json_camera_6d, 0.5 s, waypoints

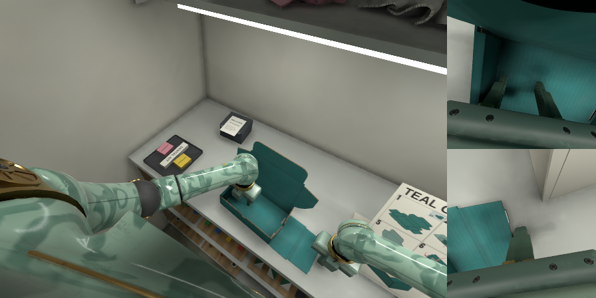R 305 344 613, 0 65 76, 74 51 -43, 0. L 74 183 745, 6 60 80, 75 50 -43, 47. Base. Camera 1551, 0 -65 -76
{"right": {"position": [0.305, 0.344, 0.613], "rotation": [0.672, -0.563, 0.482, 0.741, 0.513, -0.433], "gripper": 0.000}, "left": {"position": [0.074, 0.183, 0.745], "rotation": [0.659, -0.622, 0.422, 0.750, 0.501, -0.432], "gripper": 0.047}, "base": [0.000, 0.000, 0.000]}

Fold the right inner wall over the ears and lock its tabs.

{"right": {"position": [0.293, 0.337, 0.615], "rotation": [0.684, -0.552, 0.476, 0.727, 0.567, -0.387], "gripper": 0.000}, "left": {"position": [0.073, 0.189, 0.753], "rotation": [0.660, -0.620, 0.424, 0.748, 0.494, -0.443], "gripper": 0.048}, "base": [0.000, 0.000, 0.000]}
